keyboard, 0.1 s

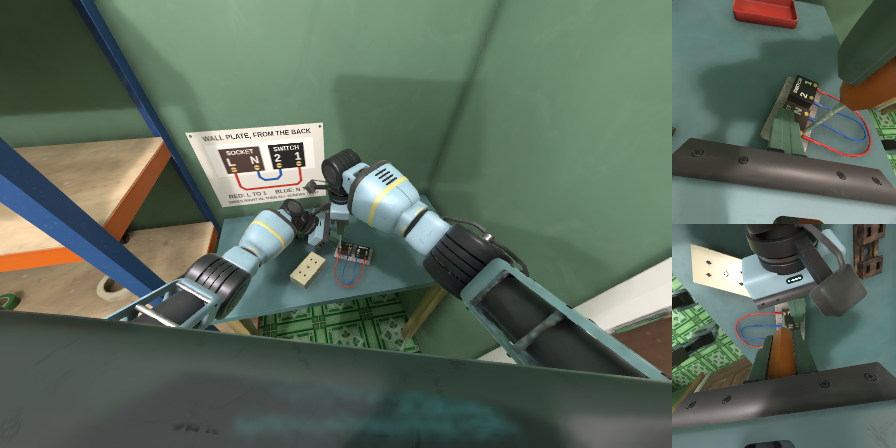R 15 494 449, 1 100 4, 9 -4 99, 23. L 24 600 480, 80 59 -3, -4 1 -100, 0. Base. Head 6 47. Camera 1444, 0 73 68, 100 0 0

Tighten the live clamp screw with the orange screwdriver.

R> q11 x23
